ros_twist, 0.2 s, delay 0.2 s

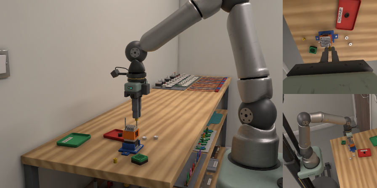R 442 39 130, 0 0 -100, -1 -100 0, 10. Camera 59 998 414, 35 -92 -20, -93 -36 0

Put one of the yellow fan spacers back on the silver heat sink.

twist: {linear: {x: 0.000, y: 0.000, z: -0.049}, angular: {x: 0.00, y: 0.00, z: 0.00}}
gripper: {position: 0.000}
